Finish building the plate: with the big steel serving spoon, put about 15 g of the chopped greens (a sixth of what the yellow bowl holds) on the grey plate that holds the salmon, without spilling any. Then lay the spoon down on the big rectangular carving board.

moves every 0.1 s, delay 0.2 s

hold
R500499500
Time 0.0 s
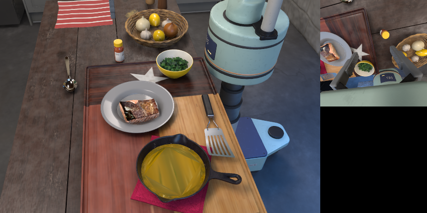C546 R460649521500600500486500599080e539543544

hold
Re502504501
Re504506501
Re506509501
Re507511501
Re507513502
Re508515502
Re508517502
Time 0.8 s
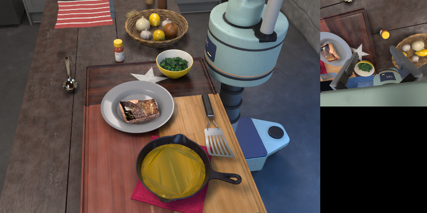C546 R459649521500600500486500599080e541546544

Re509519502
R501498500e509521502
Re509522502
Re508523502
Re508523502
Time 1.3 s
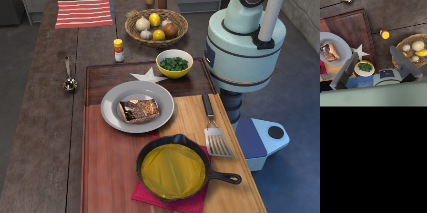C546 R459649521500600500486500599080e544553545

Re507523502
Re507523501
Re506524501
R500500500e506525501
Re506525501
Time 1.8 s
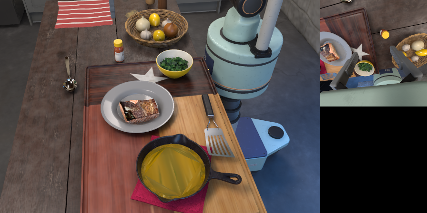C546 R460648521500600500486500599080e547562545

Re505525501
Re504525501
Re504525501
R501500500e503522501
R502500501e503518501
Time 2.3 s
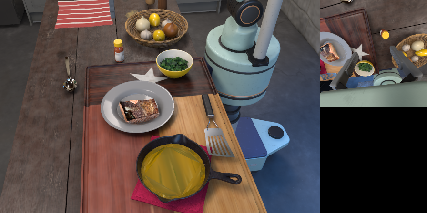C546 R459648521500600500486500599080e549572546

Re503514501
R501501500
Re500509499
R500500499
R501500499
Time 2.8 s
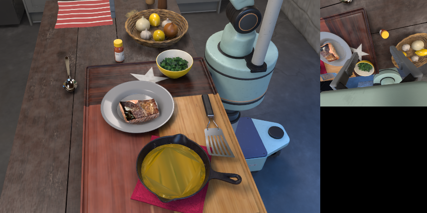C546 R460648522500600500486500599080e550579546

hold
hold
R499501502
hold
hold
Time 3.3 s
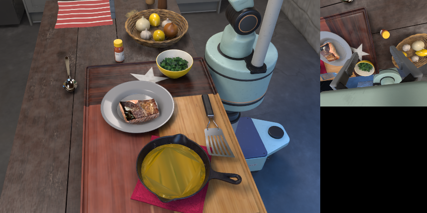C546 R460649521500600500485500599080e550580546

R496504499499497501460
R492509496498492502460
R484518492495485503460
R477527489493478504460
R470536485491472505468
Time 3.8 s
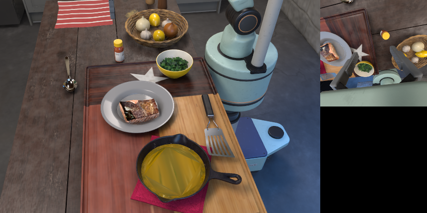C546 R459649521499600500484500599080e550580546

R465541483490468506500
R463543481489465507500
R462544482489464507500
R462544481489464507500
R463544481489464507500
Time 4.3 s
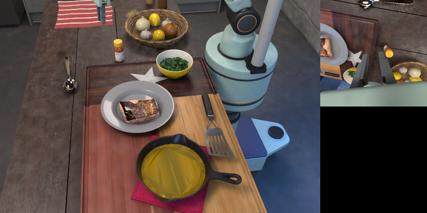C546 R448662516496599488452508588022e539586548

R463544481489464508500
R463544481488464508500
R464544481488464508500
R464544482488464507500
R465544482488464507500
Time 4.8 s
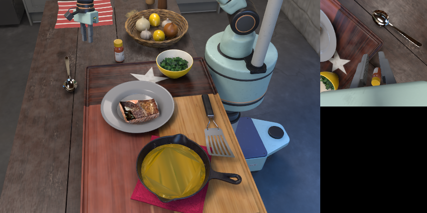C546 R433679509496596472415512552022e521601553

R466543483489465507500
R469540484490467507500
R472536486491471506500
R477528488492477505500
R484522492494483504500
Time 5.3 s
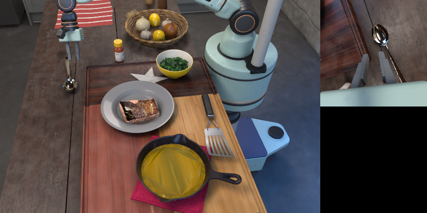C546 R417698502507590456400506498022e503630554

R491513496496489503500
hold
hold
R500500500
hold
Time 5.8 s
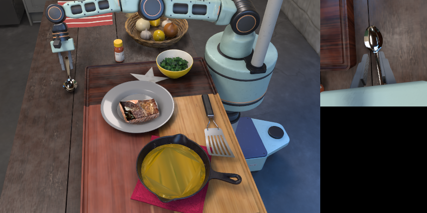C546 R411707499513587452403500475022e496657544

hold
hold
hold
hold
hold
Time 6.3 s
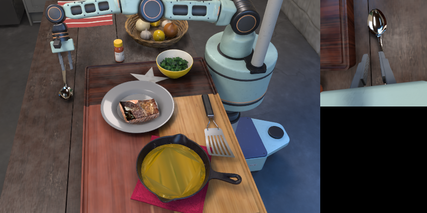C546 R411707499513586451404500473022e495658544

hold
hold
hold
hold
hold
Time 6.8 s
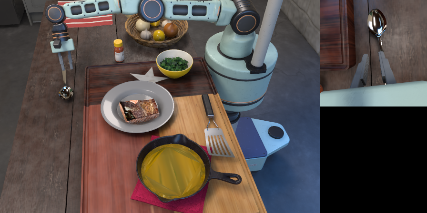C546 R411707499513586451404500474022e495658544

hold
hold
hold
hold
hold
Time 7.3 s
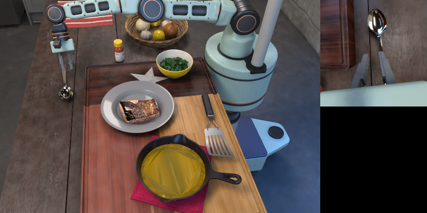C546 R411707499513586451404500474022e495658544

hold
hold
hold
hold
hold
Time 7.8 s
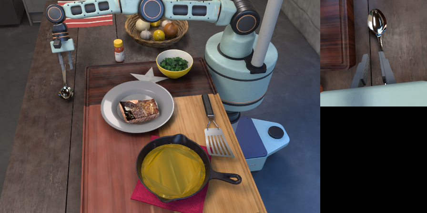C546 R411707499513586451404500474022e495658544

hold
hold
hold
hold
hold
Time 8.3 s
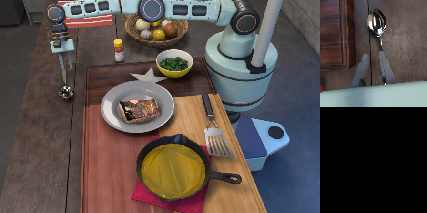C546 R411707499513586451404500474022e495658544

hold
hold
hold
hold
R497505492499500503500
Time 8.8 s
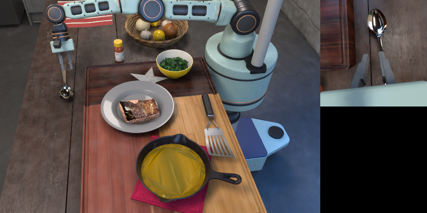C546 R411707499513586451404500474022e495658544

R494511485498500506500
R491518478498500509500
R490523476497500510500
R492525481
R494525488
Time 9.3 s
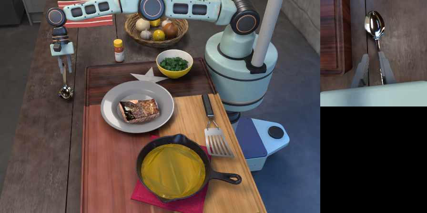C546 R409710495509586450404495474022e496655544

R496520495
R498515498500500501500
R499509500
hold
hold
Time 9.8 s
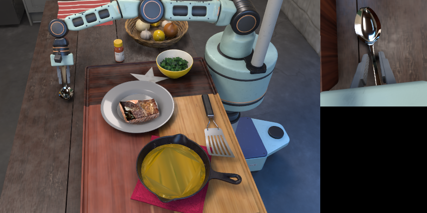C546 R406719490504586449404488474022e495659543

R500500500500500500478
hold
hold
hold
hold
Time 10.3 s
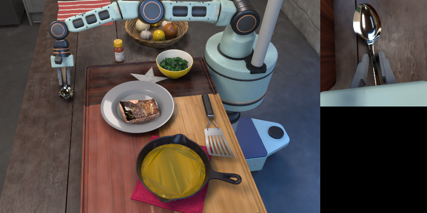C546 R406721490503586449404488474022e495659543

hold
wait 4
R501498500
hold
hold
hold
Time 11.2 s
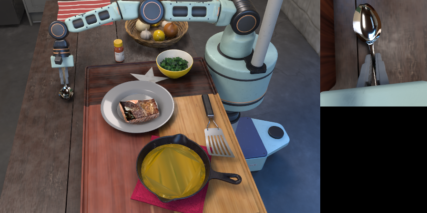C546 R406721490503586449404488473008e495659543

hold
R501493501
R502487501
R506475502501501499500
R512465504502501497500
R522453506504502494500
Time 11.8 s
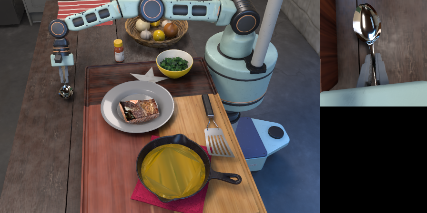C546 R407718490503586449404488474008e496658544

R531448508505503492500
R540448511507504489500
R548453514509505486500
R557460516511506482500
R564467517513507479500
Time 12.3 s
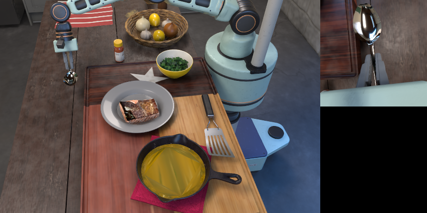C546 R417700492510588454403499477008e499639548

R569471518515508477500
R571473519515509477500
R572474519516509476500
R572474519516509476500
R572474519516509475500
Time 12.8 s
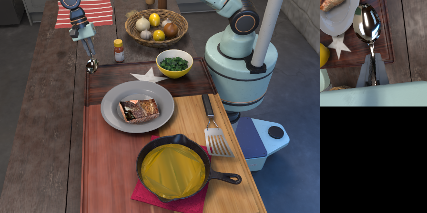C546 R443688499531589467405529490008e509618551

R572475519516509475500
R573478519515509476500
R574481518515509476500
R574485518516509476500
R575489518516509475500
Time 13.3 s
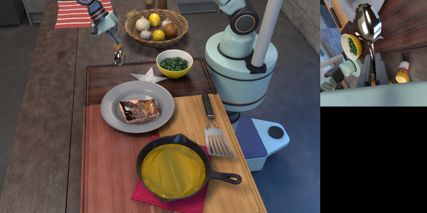C546 R472678505556580479420559511008e520603553

R574492518516509475500
R574493517515509475500
R574493517515509475500
R573493516515509476500
R568493515515509477500
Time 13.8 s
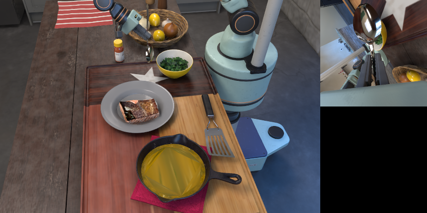C546 R501674511578561485446577534008e529594554

R561493513513508479500
R547495510510506483500
R534497507507504488500
R519498504
R509498502502501497500
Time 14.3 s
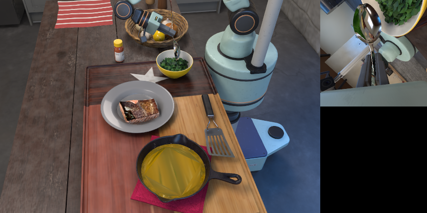C546 R525672516590541485472581551008e537588555

R503499501
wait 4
R500500500
hold
hold
Re498502506
Re495504514
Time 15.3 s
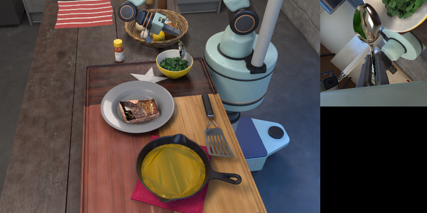C546 R529672517592536484478581555008e538587555

Re493505521
Re492507525
Re491508527
Re491510528
Re490511529
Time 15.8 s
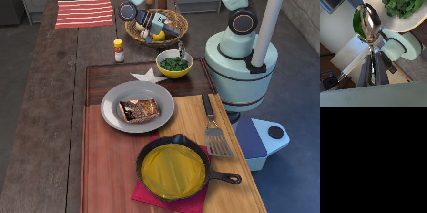C546 R529672517592536484478581555008e536589560

Re490513530
Re489514531
R500501501500498500500e488515527
R497506501499492503500e486515514
R495512502499486505500e484515501
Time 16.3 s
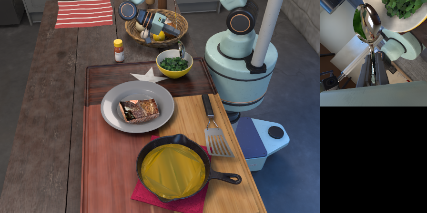C546 R529672517592536484478581555008e533593572

R492517502498481508500
R492520502498481508500
R494522502498486506500
R497524501
R498523501
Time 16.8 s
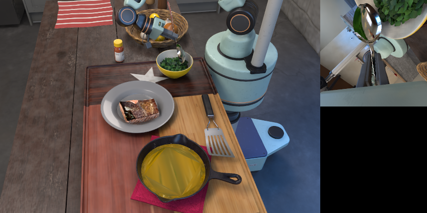C546 R527678518590543502461579547008e527599574

R498520499
R497516498
R495512497
R491509497500499502500
R488507496499497504500
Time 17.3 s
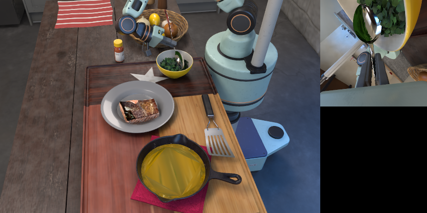C546 R526686517590544506458579545008e522603572

R485506495498494507500
R483505494496492510500
R482504494494489515500
R482504495492487519500
R483503496490483523500
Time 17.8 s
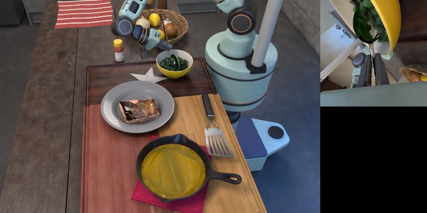C546 R521689516585551510450577540008e519606570

R483503497488480526500
R484504498486477530500e532469502
R485504499484475533500e540465506
R486504499483473535500
R487503499482472536500
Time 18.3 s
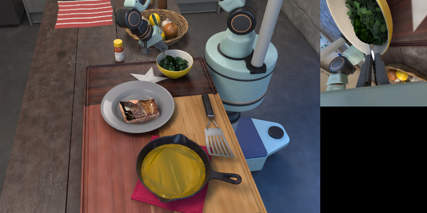C546 R514691515559578520419558512008e526598567

R488503498480472536500e562462516
R489502498479473535500e566466519
R491501498479476532500e564471519
R494500497479479528500e561476517
R497498497479482524500e556482517
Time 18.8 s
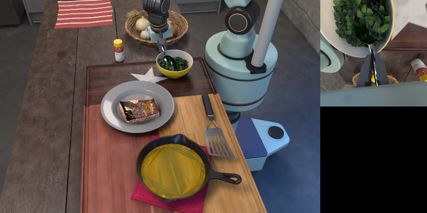C546 R509692515508599509406510469008e548583572

R498497498479484521500
R500496499479487517500e536497530
R502494499479490513500e523505540
R504493501481494506500e510513549
R505492502484498499500
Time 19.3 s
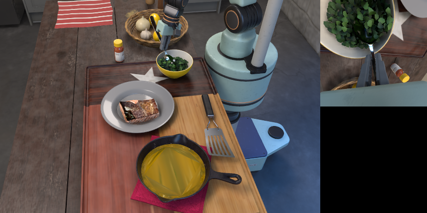C546 R508692514477595480418470451008e570576580

R506492503487500493500
R506493502489502489500
R507493502491502487500
R507494502494503485500
R508495502497503482500
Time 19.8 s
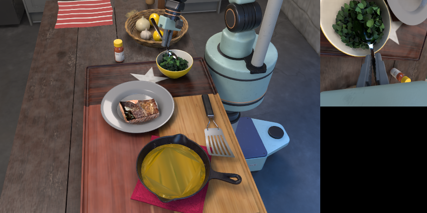C546 R510689514480590461418463456008e571583599

R507496502499503479500
R506497502500502482500
hold
hold
hold
